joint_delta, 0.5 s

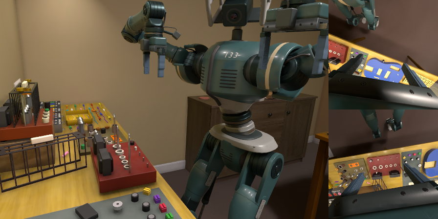R joints 123 39 -88 118 -57 97 -93, 326 -118 356, 1 0 -100, 11 99 0, 110. L joints 23 126 11 122 -41 99 -148, 252 332 408, 0 0 -100, 0 100 0, 110. Torso joints 416. Base. Camera 767 612 437, -54 -80 -25, -83 56 2

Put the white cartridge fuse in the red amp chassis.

R452706453530403536363500 L499501501500501500500500 B500500500
